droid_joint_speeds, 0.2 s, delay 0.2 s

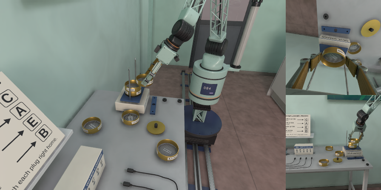R joints 29 24 120 121 -33 -71, 573 -481 213, 1 -54 -84, 100 2 0, 105. Torso joints 35. Base. Camera 1485 -329 701, -82 -16 -55, -19 98 0

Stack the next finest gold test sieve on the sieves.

[0.01, 0.01, -0.01, 0.00, 0.00, -0.01, 0.48, 0.000, 0.000, 0.000, 0.00]
